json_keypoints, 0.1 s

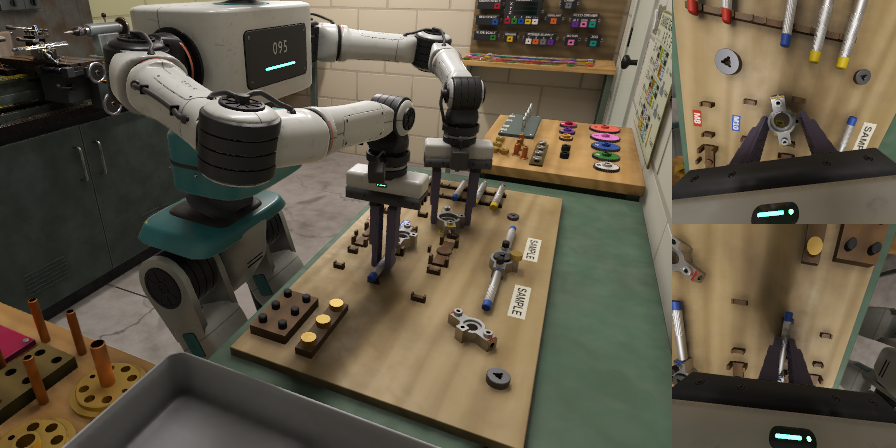R 396 -81 38, 0 0 -100, -100 -2 0, 13. L 457 148 36, 0 0 -100, 94 33 0, 58. Base. Camera 656 -789 483, -40 80 -45, 89 45 0
{"right": {"points": [395.7, -81.1, 158.1, 412.4, -81.0, 38.1, 379.4, -81.6, 38.1]}, "left": {"points": [457.2, 147.8, 155.7, 494.0, 161.0, 35.8, 420.8, 135.2, 35.6]}, "base": [0.0, 0.0, 0.000]}

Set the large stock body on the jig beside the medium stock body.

{"right": {"points": [395.3, -71.3, 157.1, 408.8, -71.2, 37.1, 382.0, -71.7, 37.1]}, "left": {"points": [457.2, 147.9, 154.7, 489.3, 159.4, 34.8, 425.5, 136.9, 34.6]}, "base": [-0.1, 0.0, 0.000]}
